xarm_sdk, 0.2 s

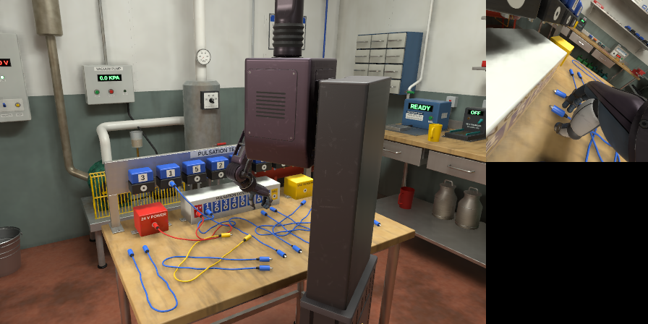R 315 -380 868, 9 -15 -98, -54 -84 8, 28, tips 12 19 104, 17 60 105, 3 60 105, -11 60 102, -23 61 92. Base. Camera -272 727 1414, 49 -82 -28, -86 -51 0
arm.set_servo_cartesian([314.7, -380.4, 868.4, 175.2, -8.9, -32.3])
arm.set_gripper_position(297)
arm.move_thumb(12.4, 19.0, 104.2)
arm.move_index(17.4, 59.8, 105.0)
arm.move_middle(3.3, 59.7, 105.3)
arm.move_ring(-10.9, 60.4, 102.1)
arm.move_little(-23.2, 61.4, 91.9)
base.move(0.0, 0.0, 0.0)

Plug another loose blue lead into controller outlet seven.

arm.set_servo_cartesian([312.4, -382.9, 865.3, 175.3, -8.0, -32.6])
arm.set_gripper_position(295)
arm.move_thumb(12.4, 18.3, 104.1)
arm.move_little(-23.7, 60.7, 92.1)
base.move(-0.1, 0.0, 0.0)
